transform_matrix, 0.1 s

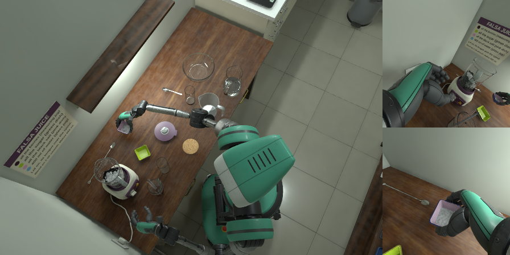R 667 -443 85, 20 46 -87, 90 -43 -1, 66, tips 16 5 124, 21 87 126, 4 83 125, -12 82 122, -28 83 109. L 527 78 304, 29 -79 -54, -94 -34 0, 38, tips 15 -20 124, 21 -73 126, 4 -74 126, -13 -74 122, -28 -76 110. Base. Camera 237 266 1794, 1 -37 -93, -100 6 -4
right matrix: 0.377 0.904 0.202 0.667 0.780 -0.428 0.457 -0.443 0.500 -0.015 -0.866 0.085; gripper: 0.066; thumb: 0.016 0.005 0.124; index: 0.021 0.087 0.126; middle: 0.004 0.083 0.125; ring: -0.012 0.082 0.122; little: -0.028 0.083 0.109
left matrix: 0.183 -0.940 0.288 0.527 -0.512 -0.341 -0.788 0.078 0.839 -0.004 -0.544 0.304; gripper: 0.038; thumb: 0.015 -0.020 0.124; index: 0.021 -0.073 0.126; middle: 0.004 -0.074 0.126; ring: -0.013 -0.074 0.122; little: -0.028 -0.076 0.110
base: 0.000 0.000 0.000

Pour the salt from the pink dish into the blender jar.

right matrix: 0.330 0.927 0.180 0.668 0.816 -0.376 0.439 -0.426 0.474 0.002 -0.880 0.118; gripper: 0.051; thumb: 0.016 0.022 0.124; index: 0.021 0.076 0.126; middle: 0.004 0.075 0.124; ring: -0.012 0.078 0.122
left matrix: 0.182 -0.940 0.289 0.527 -0.512 -0.341 -0.788 0.078 0.839 -0.004 -0.543 0.304; ring: -0.012 -0.074 0.121
